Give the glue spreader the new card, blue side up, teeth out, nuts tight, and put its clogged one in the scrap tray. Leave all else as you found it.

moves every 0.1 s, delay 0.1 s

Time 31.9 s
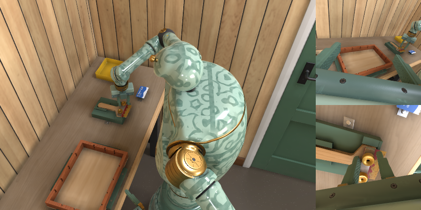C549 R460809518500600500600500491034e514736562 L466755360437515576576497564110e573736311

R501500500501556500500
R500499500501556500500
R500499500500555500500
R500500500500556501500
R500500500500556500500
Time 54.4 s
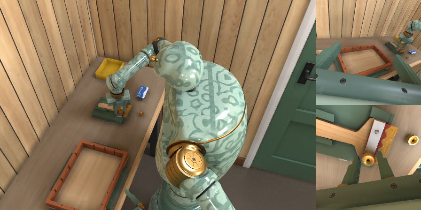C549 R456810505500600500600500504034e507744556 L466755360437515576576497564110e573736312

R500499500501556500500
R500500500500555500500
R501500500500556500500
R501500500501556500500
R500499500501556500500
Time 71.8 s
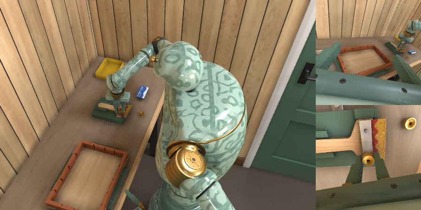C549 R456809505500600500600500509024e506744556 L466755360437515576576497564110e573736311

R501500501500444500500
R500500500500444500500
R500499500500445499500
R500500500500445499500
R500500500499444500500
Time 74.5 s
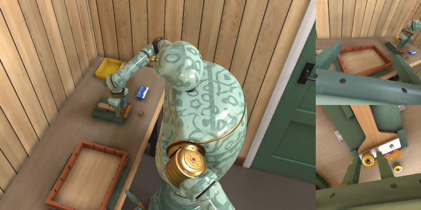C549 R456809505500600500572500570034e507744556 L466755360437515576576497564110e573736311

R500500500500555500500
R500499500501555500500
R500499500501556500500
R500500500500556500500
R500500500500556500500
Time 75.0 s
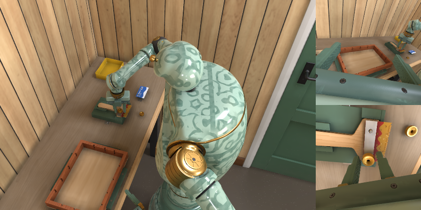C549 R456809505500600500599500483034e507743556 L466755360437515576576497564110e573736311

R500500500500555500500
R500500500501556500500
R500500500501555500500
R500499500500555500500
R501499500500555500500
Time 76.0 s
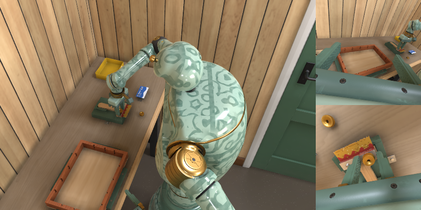C549 R456809505500600500437500423034e506743557 L466755360437515576576497564110e573736311

R500499500500552500500
R500499500500532500500
R500500500500511500500
hold
R501500500500500500466
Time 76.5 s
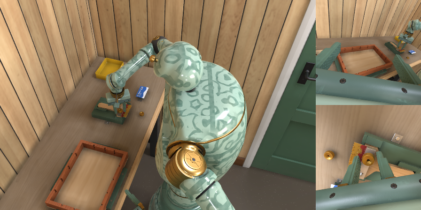C549 R456809505500600500404500472034e506743557 L466755360437515576576497564110e573736312

hold
hold
hold
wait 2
R500500500500477500500
R500500500500454500500
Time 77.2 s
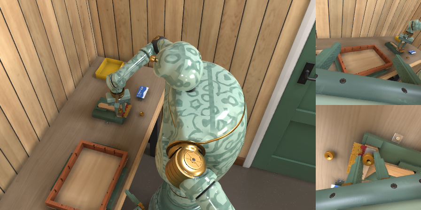C549 R456809505500600500408500460024e506743557 L466755360437515576576497564110e573736311

R500500500500445500500
R500500500500445500500
R500500500500444500500
R500500500499444500500
R500500500499444499500
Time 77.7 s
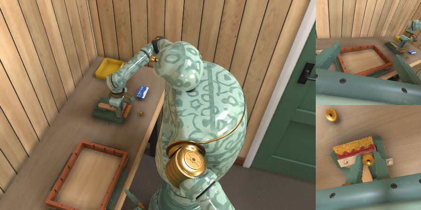C549 R456809505500600500488500401024e506743557 L466755360437515576576497564110e573736311

R500500500500444499500
R500500500500444500500
R500500500499445500500
R500500500499444500500
R500500500500445500500
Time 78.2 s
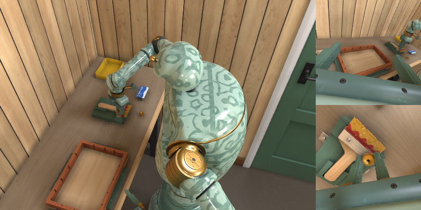C549 R456809505500600500580500440024e506743557 L466755360437515576576497564110e573736311

R500500500500444499500
R500500500500444499500
R500500500499444499500e502503499
R500500500499445499500
R501500500500444500500
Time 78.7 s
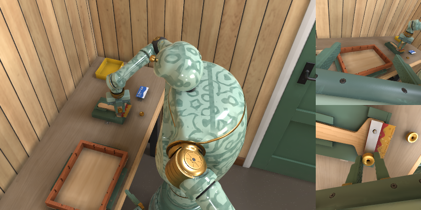C549 R456809505500600500592500539024e507744556 L466755360437515576576497564110e573736311

R500500500500444500500
R500500500500444500500
R500500500500444500500
R500500500500444500500
R500500500500445500500
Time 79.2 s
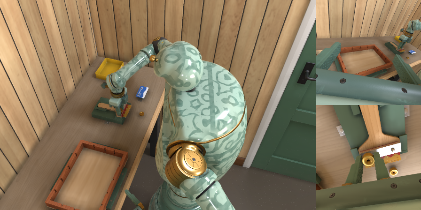C549 R456809505500600500512500599024e507744556 L466755360437515576576497564110e573736311

R501500500499445499500
R501500500499445499500
R500500500500444500500
R500499500500448500500
R500497500500467500500
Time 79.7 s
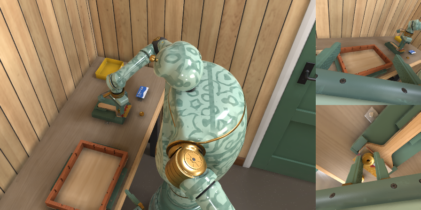C549 R456809505500600500422500563024e507744556 L466755360437515576576497564110e573736311

R500495500
R500495500
R500498501500500500500
hold
R500500500
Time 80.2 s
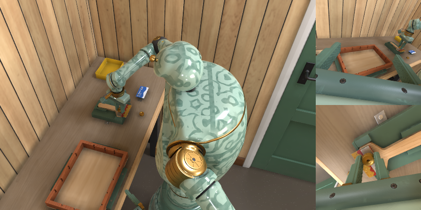C549 R456807505500600500416500554024e507744557 L466755360437515576576497564110e573736311

R502498499
R510495496
R521493493500501500500
R535495488500508500500
R544501485500515500500
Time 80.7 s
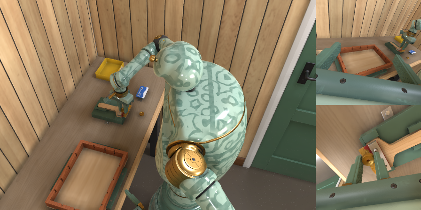C549 R467805501499600500421499561024e510742559 L466755360437515576576497564110e573736311

R542516486500518499500
R533529489500518499500e515515497
R518534493499518500500e512518494
R506532498500517500500e508516494
R501523500500511500500
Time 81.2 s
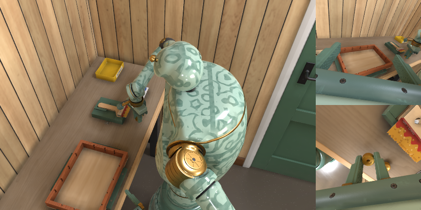C549 R479819498500600500443500582024e517748557 L466755360437515576576497564110e573736311

R500514500500504500514
hold
R500501500
hold
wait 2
R500494500
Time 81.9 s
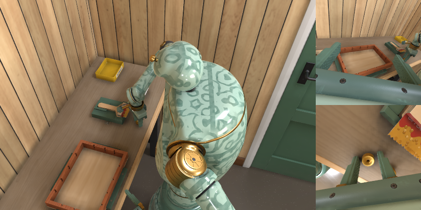C549 R479823498501600500445500584038e517750556 L466755360437515576576497564110e573736311

R500488500500501501500
R499483501501507503500
R498481501501513505500
R498480500501515506500
R498480501501516506500
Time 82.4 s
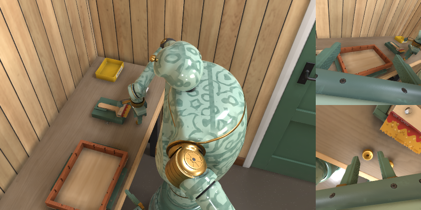C549 R478813498493600502462496593038e518746559 L466755360437515576576497564110e573736311

R495481503500516506500
R492483505500516506500
R486485510500516506500
R480488513500516506540
R475492517499516506540
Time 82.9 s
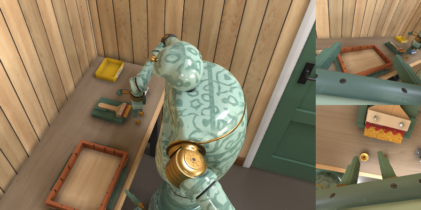C549 R471805503483598505493494600055e518742561 L466755360437515576576497564110e573736311

R472496519499516507540
R473499518498516507533
R477500516498516507500
R483501512498515507500
R488502508498514507500
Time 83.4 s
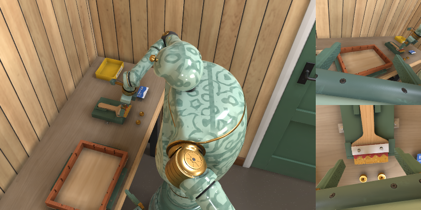C549 R459805510474596507520498598104e519739562 L466755360437515576576497564110e573736311

R494502504499509505500
hold
hold
hold
R500505500500499500500
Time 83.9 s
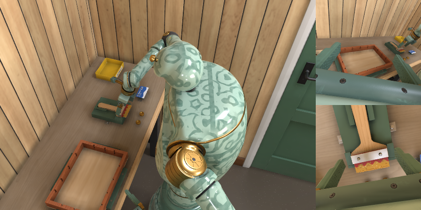C549 R457805511470595509528500596104e519740562 L466755360437515576576497564110e573736311

R500511500
R500513500
R499512500
R499507500
R500502500
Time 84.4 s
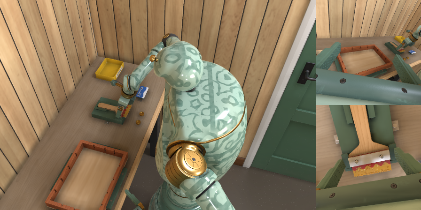C549 R457811511470595508527500596104e519742561 L466755360437515576576497564110e573736311

hold
R501500500500500500460
R501500500500500500460
R500500500500500500460
R500499500500500500490
R500499500500500500490
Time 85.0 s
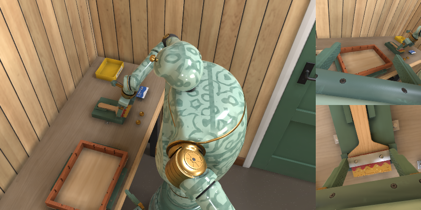C549 R457811511470595508527500596085e519742561 L466755360437515576576497564110e573736311

R500500500500500500490
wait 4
R500494500
R500489500
R500491500
R500496500
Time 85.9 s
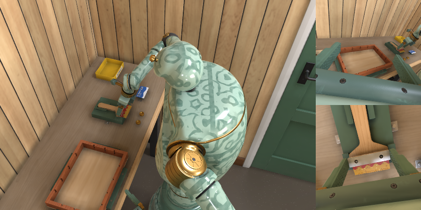C549 R457808511470595508527500596085e519741561 L466755360437515576576497564110e573736311

hold
hold
R500494500
R501489500
R507489498
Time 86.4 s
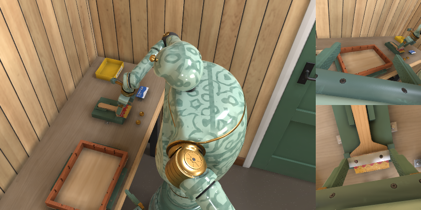C549 R457806511470595508527500596085e519740562 L466755360437515576576497564110e573736311

R514493496
R526499493
R534505491
R529519492
R519532494
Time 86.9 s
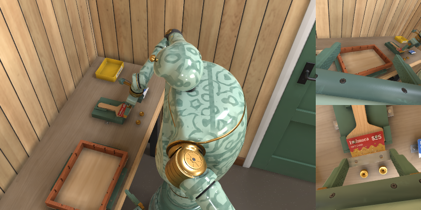C549 R470808508470595508527500596085e524738563 L466755360437515576576497564110e573736312

R509535497
R503529499
R501520500
R500511500500500500519
R500505500
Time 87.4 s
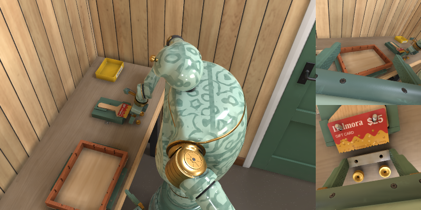C549 R472821507470595508527500596100e525745560 L466755360437515576576497564110e573736311

hold
hold
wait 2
R500490500500500499500
R500480500
R495476501500500499500
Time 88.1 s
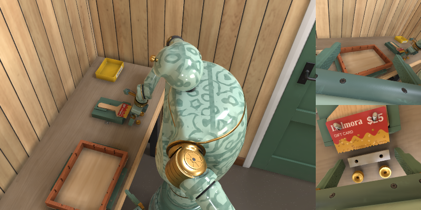C549 R472819507471595508528500596104e525743561 L466755360437515576576497564110e573736311

R488477503
R483485505
R481494505
R487499503
hold
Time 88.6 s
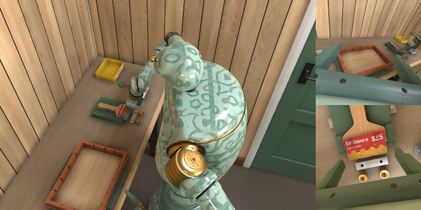C549 R465811509472595508527500596104e522741562 L466755360437515576576497564110e573736311

hold
hold
R501503500
R500507500
R500509500
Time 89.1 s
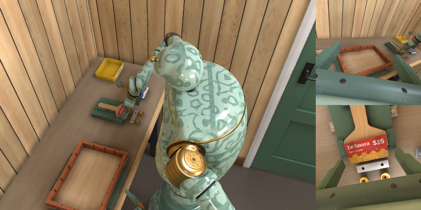C549 R465812509472596508528500596104e522742561 L466755360437515576576497564110e573736311

R500508499
hold
R500502500
R500501500500500499497
hold
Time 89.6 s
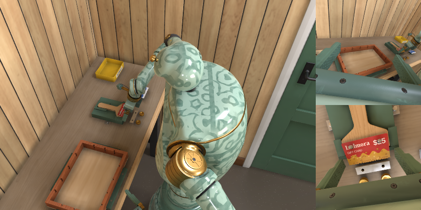C549 R465814509471595508527500596104e522743561 L466755360437515576576497564110e573736311

R500501500500500500497
hold
R500501501500500500497
hold
R500501500500500500497
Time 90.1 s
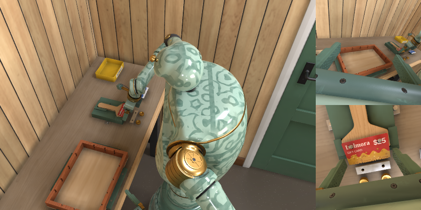C549 R465814509471596508527500596095e522743561 L466755360437515576576497564110e573736311

hold
R500501500500500499497
hold
R499501501500500500497
hold
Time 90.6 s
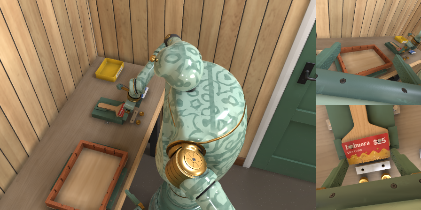C549 R465814509472596508527500596086e522743561 L466755360437515576576497564110e573736312

R500501501500500500497
hold
R500501500500500500497
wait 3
R499499500
R499496500
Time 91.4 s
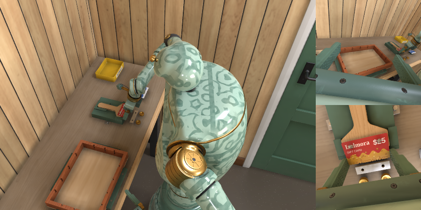C549 R465814509472596508527500596085e522743561 L466755360437515576576497564110e573736311

R500491500
R501488500
R500487500
R500489500
R500493500
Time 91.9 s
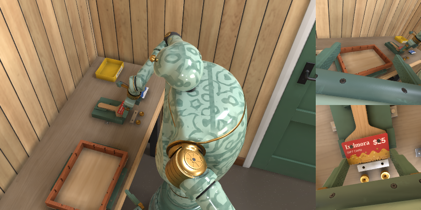C549 R465809509472596508527500596085e522740562 L466755360437515576576497564110e573736311

hold
hold
hold
R496496510
R492493522
R489494534499501498500
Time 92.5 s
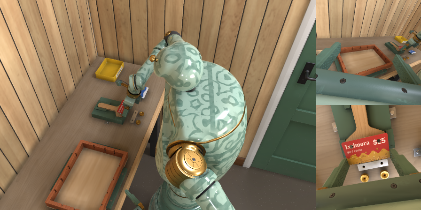C549 R464807512472596508527500596085e523736564 L466755360437515576576497564110e573736311

R486498543498502495500
R484499547498503494500
R484500548498502495500
R484500548498502495500
R485500547498502495500
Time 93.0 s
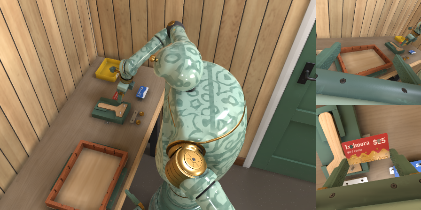C549 R455807535480598505530501595085e525726566 L466755360437515576576497564110e573736311

R485499547498502495500
R485499547498502494500
R485499547498502494500
R485500547498502495500
R484500548499502495500
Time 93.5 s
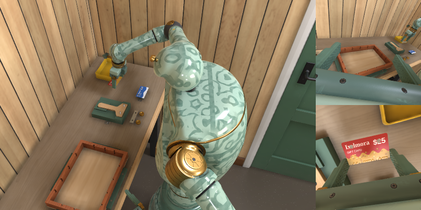C549 R447806561491600501534502594085e519730565 L466755360437515576576497564110e573736311

R485500548499502495500
R485500548499502495500
R485500546500502494500
R488501537500503494500
R492502526500502495500
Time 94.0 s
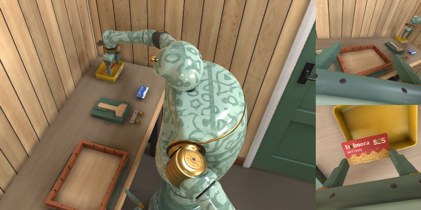C549 R438807586501600497538502593085e499737556 L466755360437515576576497564110e573736312

R496501514500501496500
hold
hold
hold
R498511503502500501490
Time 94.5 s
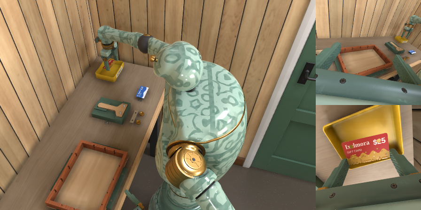C549 R437807591506600496539501592085e491736551 L466755360437515576576497564110e573736311

R497521504502500501490
R498520501502500500490
R500510500
hold
R501500500
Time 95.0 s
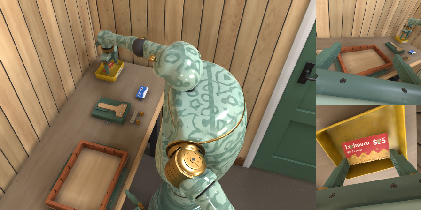C549 R436814592505600499539499592084e484737545 L466755360437515576576497564110e573736311

hold
hold
R500489500500500500512
R502478500501500500500
R503478500502500500500
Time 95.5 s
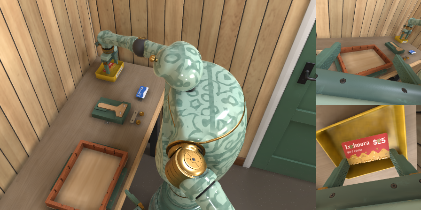C549 R436810592505600500539498592096e490738550 L466755360437515576576497564110e573736311

R502489500
hold
hold
hold
R501499500
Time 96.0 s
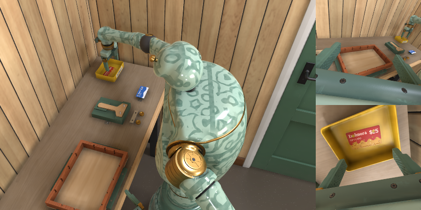C549 R436807592505600501539497592096e493737552 L466755360437515576576497564110e573736311

hold
hold
hold
R504500497500500500508e510506503
R509500492500500501500
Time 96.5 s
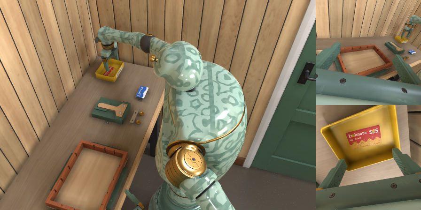C549 R437807591505600501539497592104e495738553 L466755360437515576576497564110e573736311

R517500485501499503500
R525501477501498506500
R532501470501497507500
R535501467501497507500
R536502465501498506500
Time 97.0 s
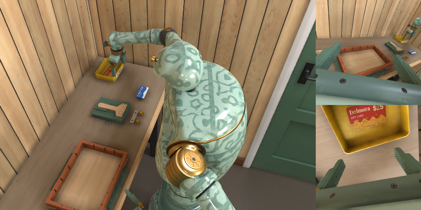C549 R453808577494600505536498593104e522732565 L466755360437515576576497564110e573736312

R536502465500498506500
R536502465500497506500
R536502465501497506500
R537502465501498507500
R537502466501498507500
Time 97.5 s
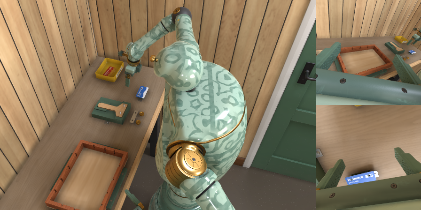C549 R473809559482598507532499595104e532706568 L466755360437515576576497564110e573736312

R537502466501497506500
R534504469501497506500
R523509478501498507500
R512513488501498506500
R504510495501499504500
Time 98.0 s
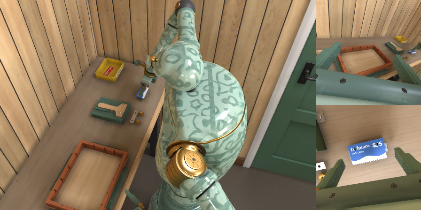C549 R485813547470595508528500596104e535701568 L466755360437515576576497564110e573736311

hold
hold
hold
hold
R501506500
R501511500
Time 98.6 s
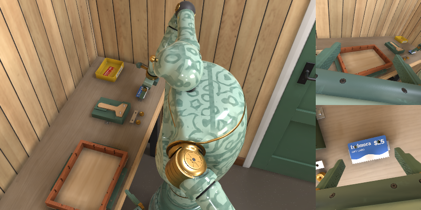C549 R485814547469595509529500596104e535703568 L466755360437515576576497564110e573736311

R501512501
R501511501500500499500
R501507500
hold
hold
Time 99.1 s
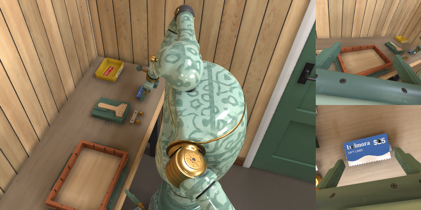C549 R486819547470595509528500596104e534707568 L466755360437515576576497564110e573736311

R500499500500500500497
hold
R500500500500500500497
hold
R501500500500500500497
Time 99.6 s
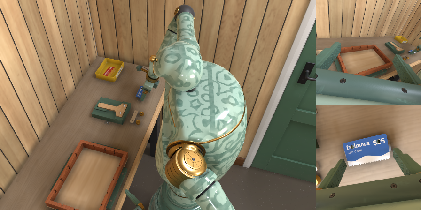C549 R486819547470595509528500596098e534707568 L466755360437515576576497564110e573736311

hold
R500499500500500500497
hold
R500500500500500500497
hold
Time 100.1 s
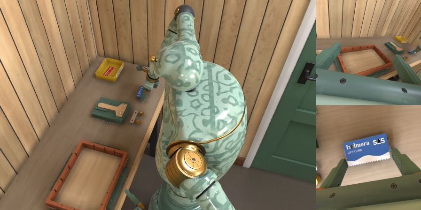C549 R486819547470595509528500596089e534707568 L466755360437515576576497564110e573736311

R500500500500500500497
hold
R500500500500500500497
hold
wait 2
R500488499
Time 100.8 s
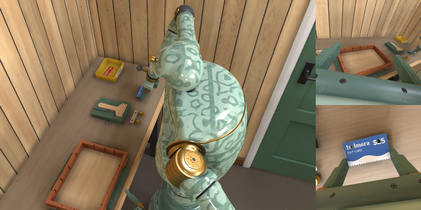C549 R486819547470595509528500596085e534707568 L466755360437515576576497564110e573736311

R499477497500499500500
R495472489
R490473478e504491499
R485483466
R482495458
